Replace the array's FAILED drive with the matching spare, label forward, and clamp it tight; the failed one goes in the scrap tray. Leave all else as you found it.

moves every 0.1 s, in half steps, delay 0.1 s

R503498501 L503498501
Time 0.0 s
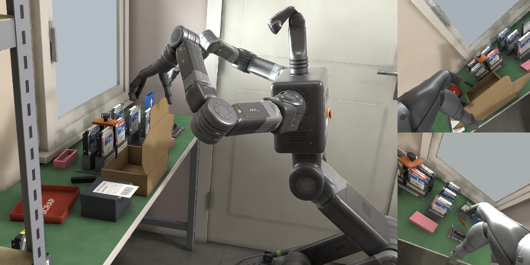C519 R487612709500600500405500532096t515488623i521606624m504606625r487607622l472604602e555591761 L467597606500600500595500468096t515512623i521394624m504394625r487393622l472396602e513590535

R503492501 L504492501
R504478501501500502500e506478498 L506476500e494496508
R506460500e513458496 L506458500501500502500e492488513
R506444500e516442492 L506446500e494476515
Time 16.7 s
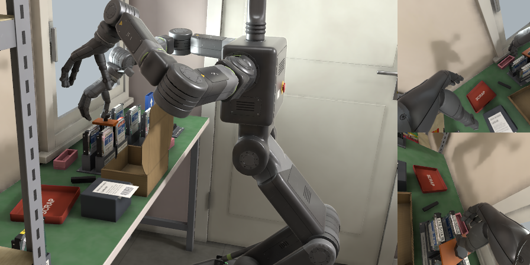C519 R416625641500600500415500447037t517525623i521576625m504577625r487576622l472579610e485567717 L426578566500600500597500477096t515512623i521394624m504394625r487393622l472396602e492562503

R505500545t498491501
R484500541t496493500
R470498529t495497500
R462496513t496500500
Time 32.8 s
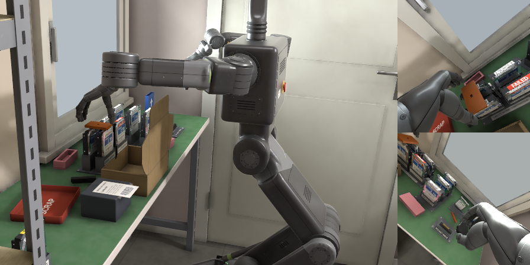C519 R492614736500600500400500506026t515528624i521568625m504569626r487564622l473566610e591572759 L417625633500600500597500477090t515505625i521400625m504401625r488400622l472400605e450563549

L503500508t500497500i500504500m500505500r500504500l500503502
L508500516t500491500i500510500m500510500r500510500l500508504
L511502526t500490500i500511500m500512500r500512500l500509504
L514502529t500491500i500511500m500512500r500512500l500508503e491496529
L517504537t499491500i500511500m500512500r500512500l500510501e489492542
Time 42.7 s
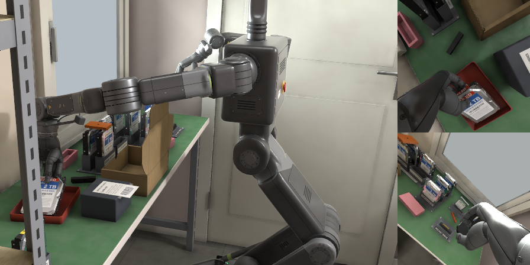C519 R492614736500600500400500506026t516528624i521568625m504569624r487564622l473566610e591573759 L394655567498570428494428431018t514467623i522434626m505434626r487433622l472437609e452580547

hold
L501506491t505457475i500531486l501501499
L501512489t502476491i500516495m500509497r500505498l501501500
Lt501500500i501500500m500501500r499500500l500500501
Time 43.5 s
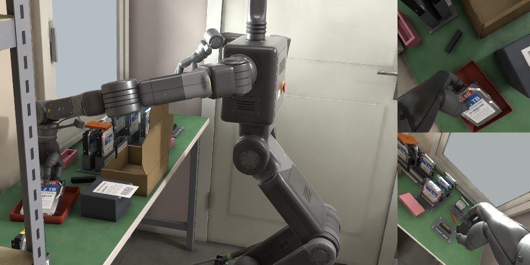C519 R492614736500600500400500506026t515528624i521568625m504569625r487564622l473566610e591573759 L394658566498570429494429430024t513470624i520430626m505431626r488430623l472435609e452581546

L502498499t501510500i500493499m500492499r500493499l500489500
Lt501517501i501488499m499486499r499488499l500485500
Lt501519501i502482499m499480498r499484498l501481499
Lt501514501i502483499m498481498r499487499l501485499
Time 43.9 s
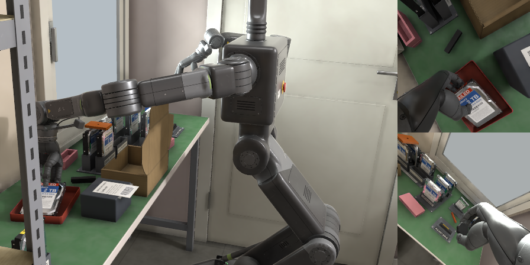C519 R492614736500600500400500506026t514528624i521567625m504569625r487564622l473566610e591573759 L394658566498571429494429429048t514482624i520419625m505419625r488419622l472422610e452581546

Li501488499m499486498l501492499
Li500496499m500499500r500499500l500499500
L500498500503500501500i500502500m500502501r500503500
Rt503519494 L501502497506498500500i500507502m500505502r500504500
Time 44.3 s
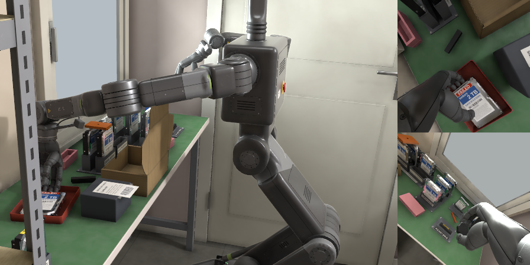C519 R492614736500600500400500506026t514528624i521567625m504569625r487564622l473566610e591573759 L394658566498571430494430429073t515493625i521404624m504406624r487409621l472411609e452581546

L502506493511498501500i500508501m500506501
L501506491511498501500i500507501m500506501r500502500
L501506489511498502500i499506500m500505500
L501506489511498502500m500504500
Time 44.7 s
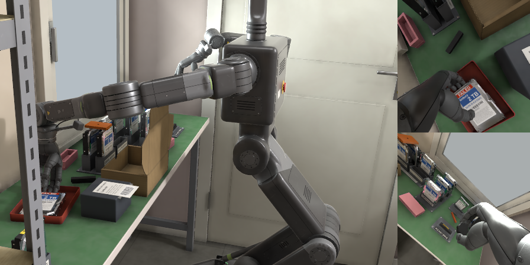C519 R492614736500600500400500506026t515528624i521568625m504569624r487564622l473566610e591573759 L394659566498576434495434425066t515493625i521411625m504412626r487412621l472411609e453582544

L501506489511498501500i499504500
L499506492511498501500
L501508489511498501500
L501508489511498502500
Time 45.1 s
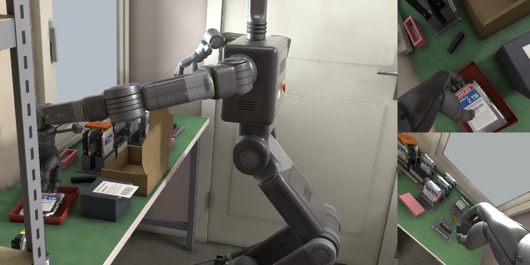C519 R492614736500600500400500506026t515528624i521568625m504569624r487564622l473566610e591573759 L394660565499581441497441419063t515493625i520414625m504414625r487413621l472411609e455583541

L501506491511500501500
L501506496509500501500i501501501
L501504497508500499500
L499504498508500499500m500500499
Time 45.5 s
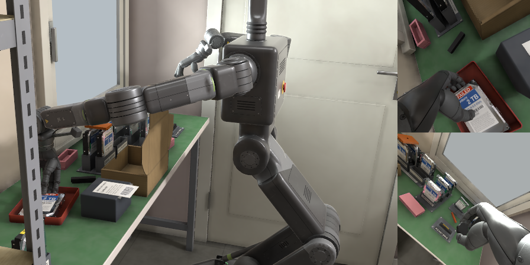C519 R492614736500600500400500506026t515528624i521568625m504569624r487564622l473566610e591573759 L394662564498585447498447415063t515493625i521414626m504415625r487413621l472411609e456584538

L499502498508500499500
L500502500509500501500m500499500
L501502502509500501500i500501500
L501500504506500500500i500500499
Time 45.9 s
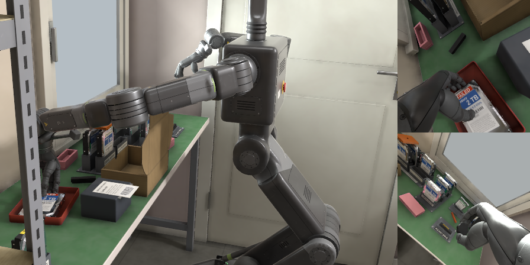C519 R492614736500600500400500506026t515528624i521568625m504569624r487564622l473566610e591573759 L394663564499588452498452412063t515493625i521415626m504414625r487413621l472411609e457585537

L502500506506500500500
L502498506506500500500i500499499
L500498506506500500500i500499500
L500498506506500500500m500498500
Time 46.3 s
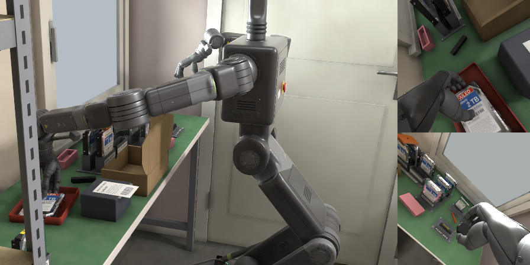C519 R492614736500600500400500506026t515528624i521568625m504569624r487564622l473566610e591573759 L394663565499590456498456410063t515493625i521415625m504415625r487413621l472411609e458585536

hold
Lm500497500
hold
L501498502m500496500
hold
L501496502t500498500i500503500m500502500r500503500l500503500
L501480502t500493500i500509500m500506500r500509500l500509500
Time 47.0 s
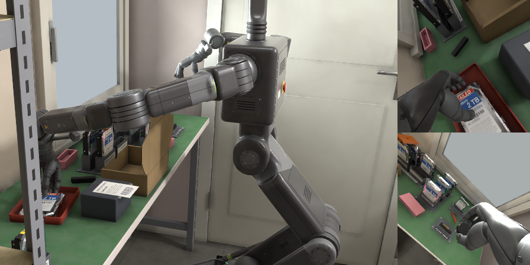C519 R492614736500600500400500506026t515528624i521568625m504569624r487564622l473566610e591573759 L394663566499591458498458409063t515493625i521414625m504415625r487413621l472411609e458586536

L500460500t500489500i500505500m500505500r500511500l500505500
L499432498t500496500i500505500m500505500r500505500l500505500e503464484
L500414500t500497500i500504500m500505500r500503500l500504500e503456484
L502398499t500497499i500502500m500501500e503454484
